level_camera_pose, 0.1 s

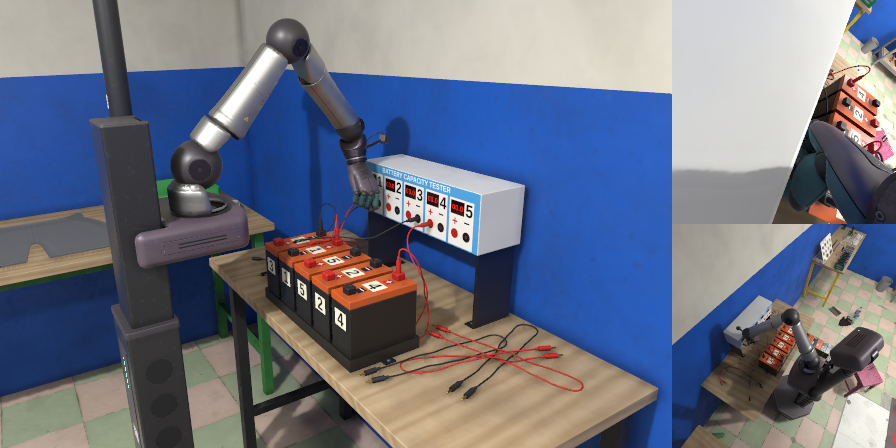R 74 458 1511, -12 94 33, 44 35 -83, 0, tips 17 37 105, 19 56 107, 7 45 63, -10 43 56, -22 42 51. Base. Camera 1502, -1 32 95, 100 2 0
R518615628488594533544535417000t500500500i500500500m500500500r500500500l500500500 B500500500

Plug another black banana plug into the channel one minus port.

R520615629t504521488i505477481r500500499
